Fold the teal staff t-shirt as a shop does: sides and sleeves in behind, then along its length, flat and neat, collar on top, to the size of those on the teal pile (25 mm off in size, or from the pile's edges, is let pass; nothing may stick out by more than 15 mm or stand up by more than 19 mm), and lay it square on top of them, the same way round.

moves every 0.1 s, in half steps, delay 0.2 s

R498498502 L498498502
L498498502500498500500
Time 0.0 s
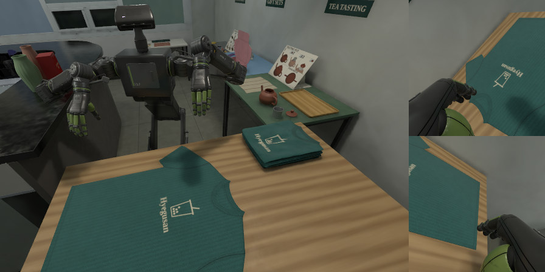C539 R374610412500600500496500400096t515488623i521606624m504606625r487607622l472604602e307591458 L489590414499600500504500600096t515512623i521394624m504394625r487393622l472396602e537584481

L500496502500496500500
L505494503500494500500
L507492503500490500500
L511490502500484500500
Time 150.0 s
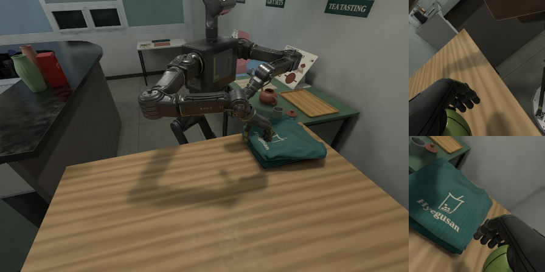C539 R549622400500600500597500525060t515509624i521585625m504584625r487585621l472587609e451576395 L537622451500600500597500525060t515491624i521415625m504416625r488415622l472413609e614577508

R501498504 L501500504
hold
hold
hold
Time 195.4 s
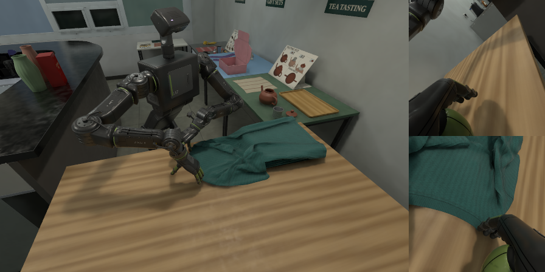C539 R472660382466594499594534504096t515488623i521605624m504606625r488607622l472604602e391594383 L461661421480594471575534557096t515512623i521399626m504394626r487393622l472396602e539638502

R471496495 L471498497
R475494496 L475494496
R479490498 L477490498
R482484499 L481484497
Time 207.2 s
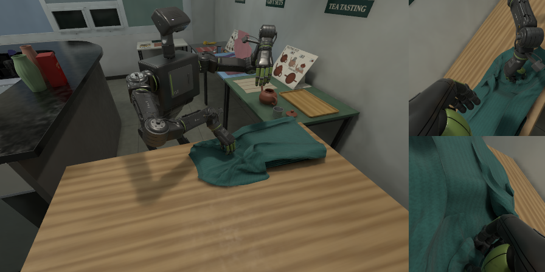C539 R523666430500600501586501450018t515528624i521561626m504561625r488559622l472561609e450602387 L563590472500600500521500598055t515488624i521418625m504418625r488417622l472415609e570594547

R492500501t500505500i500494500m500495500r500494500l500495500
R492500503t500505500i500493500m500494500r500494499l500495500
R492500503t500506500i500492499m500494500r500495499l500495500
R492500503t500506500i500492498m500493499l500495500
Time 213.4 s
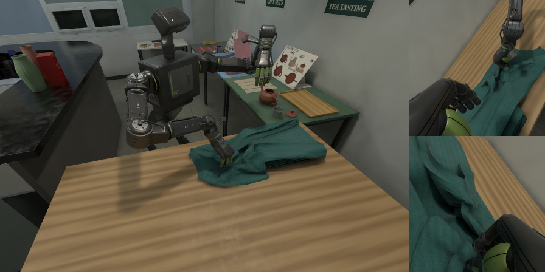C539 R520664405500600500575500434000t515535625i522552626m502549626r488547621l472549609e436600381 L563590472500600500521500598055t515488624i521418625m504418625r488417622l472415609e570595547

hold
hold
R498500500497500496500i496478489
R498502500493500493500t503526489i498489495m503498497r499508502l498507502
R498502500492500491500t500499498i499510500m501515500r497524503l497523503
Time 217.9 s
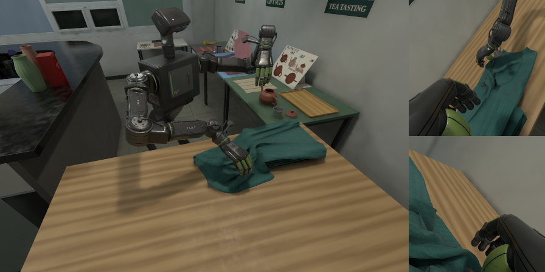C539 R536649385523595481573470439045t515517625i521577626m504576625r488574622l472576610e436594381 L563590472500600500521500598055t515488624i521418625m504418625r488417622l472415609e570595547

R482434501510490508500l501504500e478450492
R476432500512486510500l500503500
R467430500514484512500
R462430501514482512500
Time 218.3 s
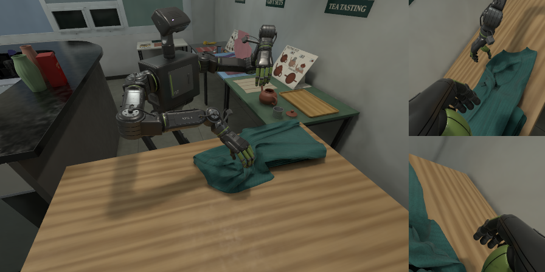C539 R533635385517598489580480443060t515509624i521584626m504585626r488585622l473586610e432584379 L563590472500600500521500598055t515488624i521418625m504418625r488417622l472415609e570595547

R457430500516480511500
R455430500516480511500
R455428500514480512500
R458428503513480514500e472468503
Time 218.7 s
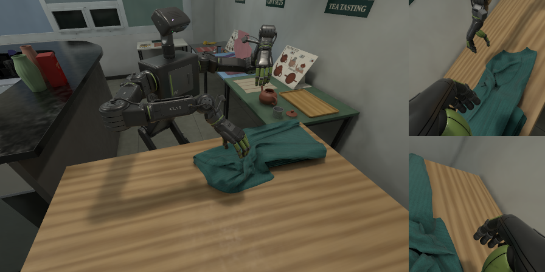C539 R524620385509600502588493453061t515509624i521584626m504585626r488585622l472587610e422576378 L563590472500600500521500598055t515488624i521418625m504418625r488417622l472415609e570595547

R460428505512482512500e483468505
R462428505510484510500e487476504
R464430504510484510500e495476505
R466432504508486511500
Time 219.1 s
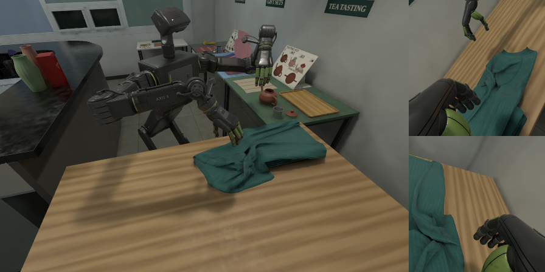C539 R514604386499599511594505466061t515509624i521584626m504585626r488585622l472587610e417570379 L563590472500600500521500598055t515488624i521418625m504418625r488417622l472415609e570595547

R466436504506486509500
R469440506506488509500
R470444505506490509500
R472448505505490507500
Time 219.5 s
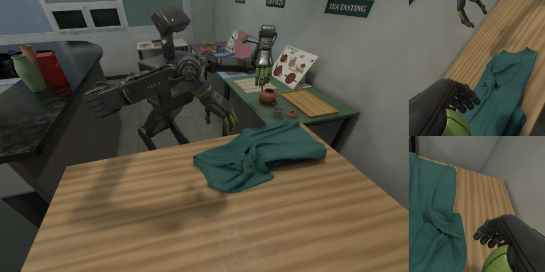C539 R507590387490598516596513476061t515509624i521584626m504585626r488585622l472587610e416565380 L563590472500600500521500598055t515488624i521418625m504418625r488417622l472415609e570595547

R476456502505492505500
R480462504503494504500
R488478502503496504500
hold
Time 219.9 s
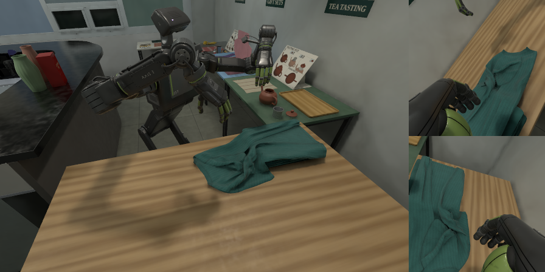C539 R502581388485597519597518483061t515509624i521584626m504585626r488585622l472587610e417561381 L563590472500600500521500598055t515488624i521418625m504418625r488417622l472415609e570595547

hold
R498498502
R498500502t500494500i500506500m500506500r500506500l501503499
R496510503498504498500t500483500i500517500m500518500r500517500l500512496
R496524503495510497500t500482499i500520498m500520499r500520500l500513495
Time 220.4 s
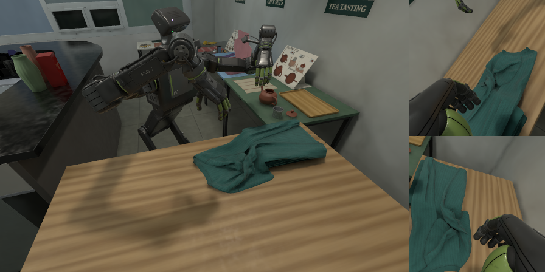C539 R502580388484597519597519484061t515509624i521585626m504585626r488585622l472587610e417561381 L563590472500600500521500598055t515488624i521418625m504418625r488417622l472415609e570595547

R496534503495512497500t500486498i500513498m500514499l499512495e481508497
R497538505498514498500l500507496
R497540505497516496500
R497546505495518497500r500501500
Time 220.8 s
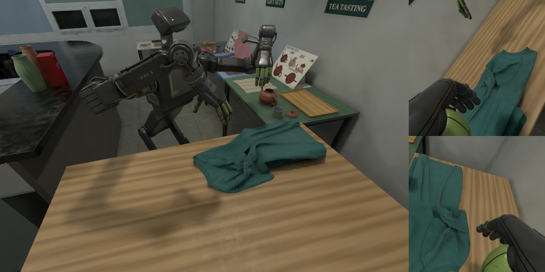C539 R501586388487598518596517476096t515489623i521603625m504605625r488606622l472600605e413563381 L563590472500600500521500598055t515488624i521418625m504418625r488417622l472415609e570594547

R497550505493518497500
R497552507493518497500
R497554507495520497500
R497556507495522497500
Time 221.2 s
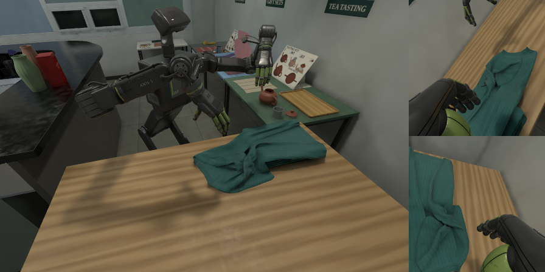C539 R501597389491598515592514463096t515488623i521605625m504606625r488607622l473602604e409567380 L563590472500600500521500598055t515488624i521418625m504418625r488417622l472415609e570594547

R497558505494522499500e494510499
R497558507494522499500e498508498
R497560507493522497500
R497562507491524497500
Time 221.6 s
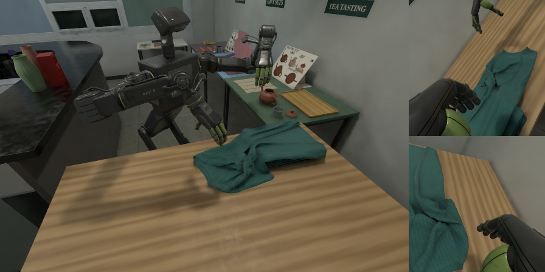C539 R501610390495599512585511448096t515488623i521605624m504606625r488607622l473602604e408570380 L563590472500600500521500598055t515488624i521418625m504418625r488417622l472415609e570595547

R497562507492524499500
R497560509492526499500
R497560509492526499500
R497560509492526499500
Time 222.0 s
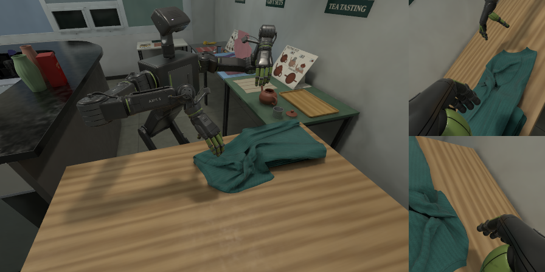C539 R501624391499600507574506433096t515488623i521605624m504606625r488607622l473602604e410574379 L563590472500600500521500598055t515488624i521418625m504418625r488417622l472415609e570594547

R497558507494524499500e530516497
R497558507494520499500
R497556505496518501500
R497556505498516500500
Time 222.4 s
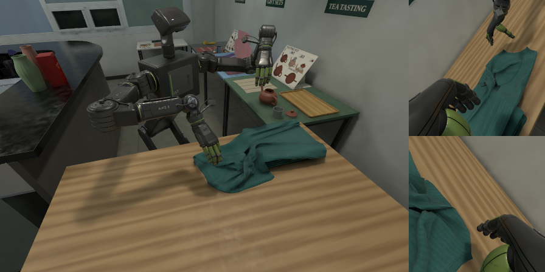C539 R501637392500600502560501420096t515488623i521605624m504606625r488607622l473602604e417579378 L563590472500600500521500598055t515488624i521418625m504418625r488417622l472415609e570595547

R498552502498512500500
R498550502498508500500
R498548502500506500500e516520501
R498544502500504500500
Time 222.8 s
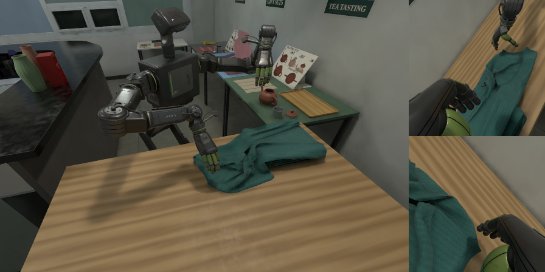C539 R501650393500600500551500414096t515488623i521605624m504606625r488607622l473602604e422585378 L563590472500600500521500598055t515488624i521418625m504418625r488417622l472415609e570595547

R498540500500504500500
R496534501
R498518500
R498504500
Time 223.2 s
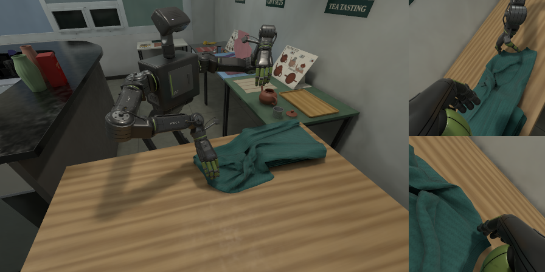C539 R501659393500600500548500412096t515488623i521605624m504606625r488607622l473602604e424589378 L563590472500600500521500598055t515488624i521418625m504418625r488417622l472415609e570594547

hold
hold
R498504500
R498510500
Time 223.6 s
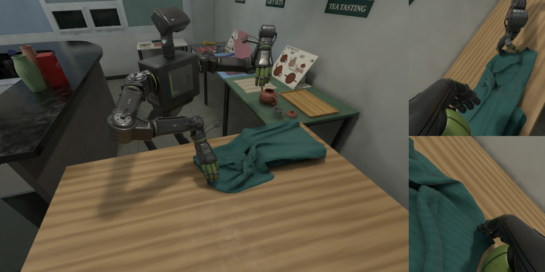C539 R501661393500600500548500412096t515488623i521605624m504606625r488607622l473602604e424590378 L563590472500600500521500598055t515488624i521418625m504418625r488417622l472415609e570594547

R498518500
R498520500
R500518502
R498514502
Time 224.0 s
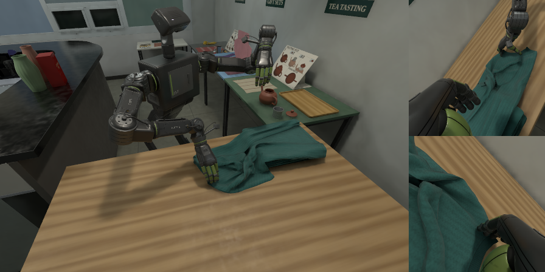C539 R500665393500600500548500412096t515488623i521605624m504606625r488607622l473602604e425592378 L563590472500600500521500598055t515488624i521418625m504418625r488417622l472415609e570594547

R498506500
hold
hold
R496502503500502500500m500501501
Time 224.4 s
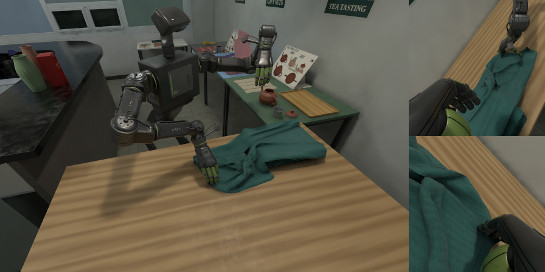C539 R501667393500600500548500412096t515488623i521605624m504606625r488607622l473602604e425593378 L563590472500600500521500598055t515488624i521418625m504418625r488417622l472415609e570594547

R495502505
R491500508502504500500
R488502510502506500500e502498500
R484502513500508502500m500498501
R480500516500508502500
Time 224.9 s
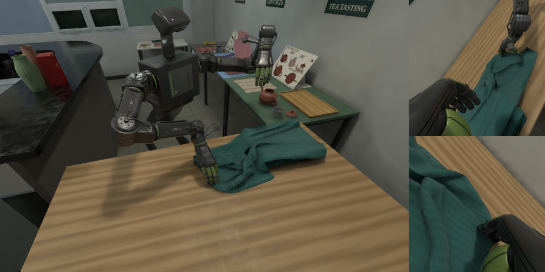C539 R500667394501600500546499411096t515488623i521605624m504609625r488607622l473602604e425593379 L563590472500600500521500598055t515488624i521418625m504418625r488417622l472415609e570595547

R479502520502510502500m500496501
R479502520502510500500m500496500
R480502522502510500500
R478502522502510502500
